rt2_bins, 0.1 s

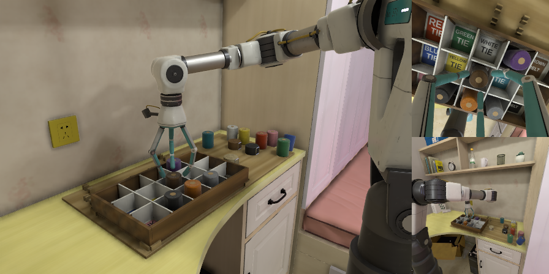R 515 -238 98, 1 0 -100, -56 -83 0, 58, tips 0 -35 200, 30 18 200, -30 18 200. Base. Camera 199 515 494, 26 -91 -34, -96 -28 0

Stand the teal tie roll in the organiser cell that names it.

0 128 111 130 128 129 127 168 128 128 128 128 128 128 128 128 128 128 128 128
